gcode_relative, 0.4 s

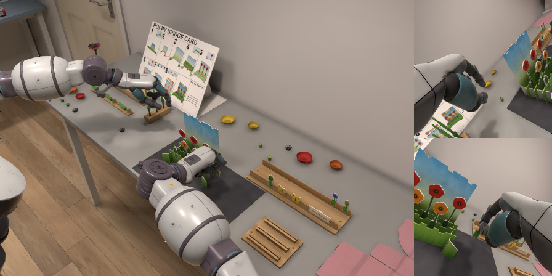R 735 133 97, 50 7 -86, 86 10 51, 0, tips 29 74 141, 31 88 156, 9 55 93. L 721 492 151, 35 -13 -93, -86 34 -38, 0, tips 24 -60 149, 30 -96 155, 8 -54 93. Base. Camera 322 -577 922, 37 67 -64, 85 -52 -4

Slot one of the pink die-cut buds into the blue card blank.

T1 G91 G1 X-56.1 Y69.2 Z0.3 A0.3 B-1.1 C0.6 S0.5
T1 M100 (thumb) -1.1 1.0 0.5
